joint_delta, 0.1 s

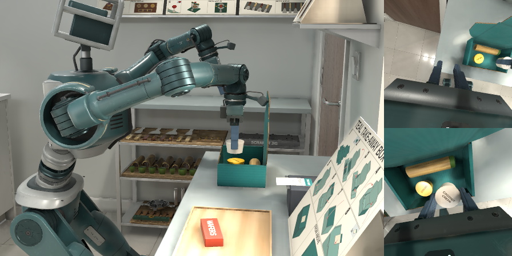R joints 113 15 -105 82 -67 86 -114, 487 -37 115, 1 -1 -100, -6 -100 1, 54. L joints 132 55 -101 110 -77 89 -129, 448 234 239, 38 -3 -93, -7 -100 1, 28. Torso joints 300. Base. Camera 447 -1511 476, -6 98 -21, 100 6 0

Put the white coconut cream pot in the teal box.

R485504493509487483505497 L500499500499500500500500
